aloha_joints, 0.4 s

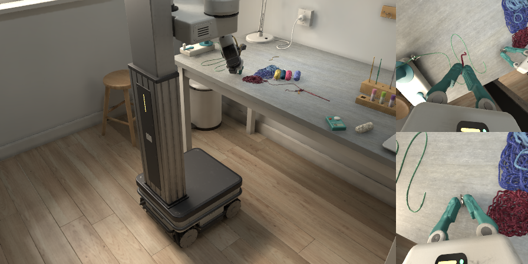R joints -63 90 -14 121 12 -65 -150, 308 -27 770, 59 31 -74, 47 -88 0, 7. L joints 37 48 31 135 34 -11 87, 372 151 915, 25 -22 -94, -66 -75 0, 0. Torso joints 775. Camera -835 -1164 1456, 52 66 -54, 78 -63 -3
[0.646, 0.832, 0.546, 2.349, 0.596, -0.185, 1.526, 0.00, -1.092, 1.567, -0.243, 2.106, 0.208, -1.137, -2.614, 0.10, 0.775]

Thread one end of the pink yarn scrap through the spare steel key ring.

[0.646, 0.832, 0.547, 2.349, 0.596, -0.185, 1.526, 0.00, -1.093, 1.564, -0.242, 2.113, 0.209, -1.140, -2.613, 0.12, 0.775]
